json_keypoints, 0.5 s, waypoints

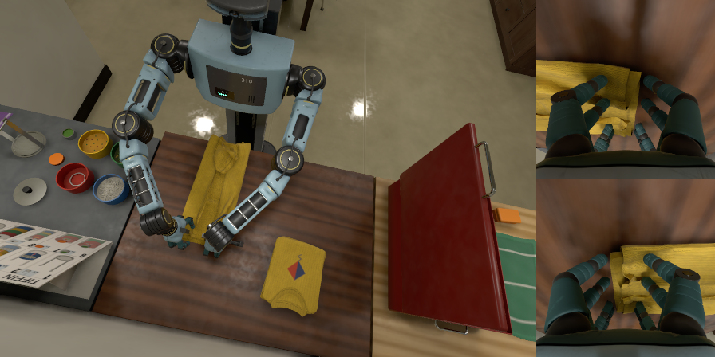R 585 -88 800, -5 17 -98, -100 0 5, 46, tips 19 -31 131, 19 31 131, -19 31 131, -19 -31 131. L 588 24 800, -5 -17 -98, 100 -1 -5, 46, tips 19 31 131, 19 -31 131, -19 -31 131, -19 31 131. Base. Camera 711 149 1783, -39 2 -92, -19 98 10
{"right": {"points": [590.8, -109.3, 917.8, 617.7, -88.3, 798.2, 552.3, -88.6, 801.4], "thumb": [18.5, -30.9, 130.9], "index": [18.6, 30.8, 131.2], "middle": [-18.6, 30.9, 130.9], "ring": [-18.6, -30.8, 131.0]}, "left": {"points": [594.1, 44.1, 917.8, 621.1, 23.5, 798.1, 555.4, 24.3, 801.2], "thumb": [18.7, 30.7, 131.0], "index": [18.6, -31.4, 131.1], "middle": [-18.6, -31.0, 130.9], "ring": [-18.6, 31.0, 130.9]}, "base": [0.0, 0.0, 0.000]}

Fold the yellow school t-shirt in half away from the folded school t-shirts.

{"right": {"points": [586.9, -109.1, 916.1, 606.2, -88.0, 796.8, 555.5, -88.2, 799.4], "thumb": [18.5, -23.0, 131.0], "index": [18.6, 22.8, 131.4], "middle": [-18.6, 23.0, 130.9], "ring": [-18.6, -22.9, 131.1]}, "left": {"points": [590.0, 44.2, 914.9, 610.2, 23.3, 795.5, 557.2, 23.9, 798.2], "thumb": [18.7, 23.4, 131.0], "index": [18.6, -24.6, 131.2], "middle": [-18.6, -23.2, 130.9], "ring": [-18.6, 23.1, 131.0]}}
